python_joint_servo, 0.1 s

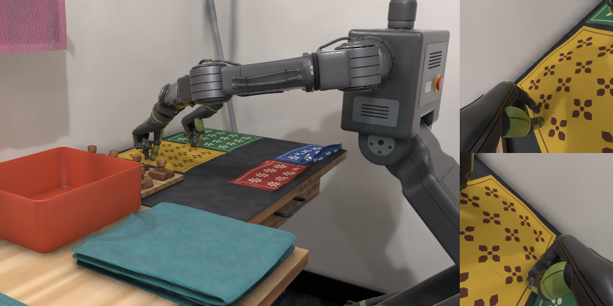R joints 74 4 -84 44 55 -51 37, 681 -13 774, -1 1 -100, 98 19 -1, 0, tips 15 34 124, 18 44 123, 7 44 71, -10 40 64, -21 40 57. L joints 81 30 -98 64 -118 45 -134, 671 196 779, 0 -1 -100, -100 4 0, 0, tips 15 -45 124, 16 -68 126, 6 -43 74, -10 -41 66, -22 -40 59. Torso joints 343. Base. Camera -342 1244 1201, 55 -79 -27, -82 -57 2
right.servo_j([1.296, 0.070, -1.459, 0.760, 0.957, -0.884, 0.652])
right.gripper.move(0.000)
right.move_thumb(0.015, 0.034, 0.124)
right.move_index(0.018, 0.044, 0.123)
right.move_middle(0.007, 0.044, 0.071)
right.move_ring(-0.010, 0.040, 0.064)
right.move_little(-0.021, 0.040, 0.057)
left.servo_j([1.405, 0.524, -1.705, 1.113, -2.061, 0.792, -2.343])
left.gripper.move(0.000)
left.move_thumb(0.015, -0.045, 0.124)
left.move_index(0.016, -0.068, 0.126)
left.move_middle(0.006, -0.043, 0.074)
left.move_ring(-0.010, -0.041, 0.066)
left.move_little(-0.022, -0.040, 0.059)
torso.move(0.343)
base.move(0.000, 0.000, 0.000)

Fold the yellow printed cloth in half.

right.servo_j([1.295, 0.069, -1.460, 0.757, 0.955, -0.881, 0.652])
right.move_thumb(0.015, 0.044, 0.122)
right.move_index(0.019, 0.037, 0.120)
right.move_middle(0.007, 0.044, 0.069)
right.move_ring(-0.010, 0.040, 0.061)
right.move_little(-0.020, 0.041, 0.055)
left.servo_j([1.405, 0.523, -1.705, 1.112, -2.061, 0.792, -2.343])
left.move_thumb(0.015, -0.034, 0.124)
left.move_index(0.016, -0.067, 0.126)
left.move_middle(0.006, -0.044, 0.074)
